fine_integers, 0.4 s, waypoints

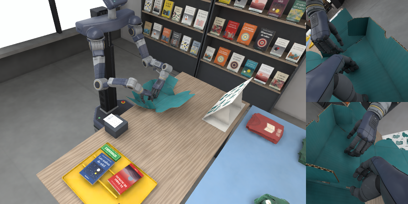R 534 -135 42, 14 -1 -99, 33 94 4, 21, tips 15 29 124, 21 65 125, 4 64 125, -13 66 122, -28 67 109. L 508 15 17, 1 0 -100, -5 100 0, 69, tips 15 -4 125, 21 -88 126, 4 -90 125, -12 -92 122, -28 -93 108. Base. Camera 1273 -1070 1088, -44 61 -66, 77 63 7
53368,-13525,4203,5070,29580,229,2092,1454,2876,12424,2088,6497,12532,374,6438,12523,-1261,6574,12205,-2754,6748,10890,50849,1461,1697,-782,31332,-66,6949,1490,-420,12450,2085,-8784,12551,428,-8953,12482,-1243,-9180,12192,-2805,-9317,10782,0,0,0

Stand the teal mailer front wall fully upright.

54321,-14683,5703,4147,30611,49,3262,1457,2299,12424,2087,7086,12532,374,7121,12521,-1261,7162,12205,-2753,7337,10890,50744,1624,676,-781,31407,42,7121,1501,-427,12480,2098,-8997,12560,421,-8918,12551,-1246,-9221,12200,-2770,-9410,10774,7,10,0
